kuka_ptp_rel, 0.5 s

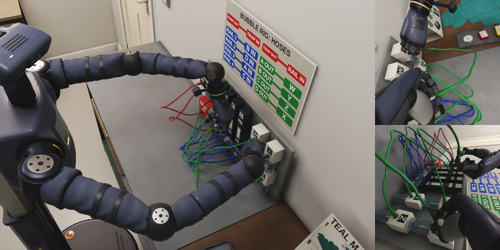R joints 77 39 -75 59 118 -46 -111, 752 -212 248, 72 9 -69, -12 99 0, 0, tips 16 36 123, 16 57 125, 6 44 70, -10 40 60, -22 41 55. L joints 91 0 -83 40 100 -77 -20, 636 -45 270, -25 16 -95, -44 86 26, 0, tips 18 -36 106, 19 -56 107, 7 -45 63, -11 -43 56, -22 -42 51. Torso joints 791. Base. Camera 271 -831 1157, 22 67 -71, 95 -32 0

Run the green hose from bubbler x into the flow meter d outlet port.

R: PTP_REL {A1 2.22, A2 6.71, A3 -0.74, A4 11.62, A5 -3.00, A6 0.59, A7 8.20}
R: GRIP(11.3)
R: SET_thumb({thumb_x -0.5, thumb_y -2.8, thumb_z 0.5})
R: SET_index({index_x 0.0, index_y 2.9, index_z 0.1})
R: SET_middle({middle_x 0.0, middle_y 0.3, middle_z 1.7})
R: SET_ring({ring_x 0.1, ring_y 0.2, ring_z 2.5})
R: SET_little({little_x -0.1, little_y -0.9, little_z 2.4})
L: PTP_REL {A1 0.02, A2 -0.19, A3 0.02, A4 -0.19, A5 -0.02, A6 -0.02, A7 0.01}
SET_base({forward -0.2, left 0.0, turn_left -0.05})
